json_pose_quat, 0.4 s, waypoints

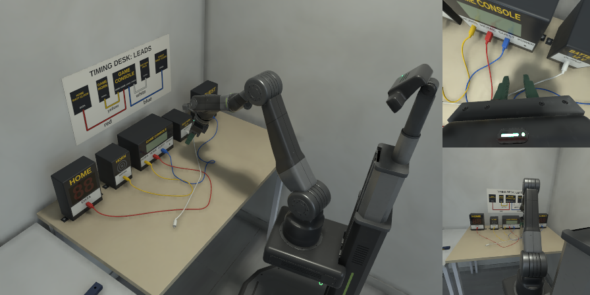R 657 -226 105, 43 11 -90, 26 -97 1, 30. Base. Camera 11 1055 1131, 28 -75 -60, -92 -38 4
{"arm": {"position": [0.657, -0.226, 0.105], "rotation": [0.027, -0.966, -0.129, -0.224], "gripper": 0.030}, "base": [0.000, 0.000, 0.000]}

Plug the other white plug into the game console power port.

{"arm": {"position": [0.624, -0.125, 0.099], "rotation": [0.078, -0.913, -0.340, -0.209]}}
